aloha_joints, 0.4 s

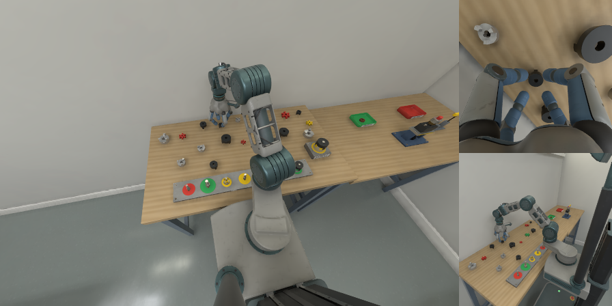R joints 15 -27 37 84 0 59 -92, 662 58 47, 0 0 -100, -25 97 0, 41, tips 0 -30 157, 30 0 158, 0 30 157, -30 0 158. Torso joints 578. Base. Head -12 56. Camera 10 148 688, 54 -12 -83, -21 -98 0
[0.254, -0.477, 0.654, 1.459, 0.003, 1.028, -1.601, 0.26, 0.000, -0.030, 0.157, 0.030, 0.000, 0.158, 0.000, 0.030, 0.157, -0.030, 0.000, 0.158, 0.578, 0.000, 0.000, 0.000, -0.215, 0.979]

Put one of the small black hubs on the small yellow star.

[0.258, -0.484, 0.692, 1.488, 0.005, 0.957, -1.597, 0.20, 0.000, -0.025, 0.157, 0.025, 0.000, 0.158, 0.000, 0.025, 0.157, -0.025, 0.000, 0.158, 0.578, 0.000, 0.000, 0.000, -0.212, 0.976]
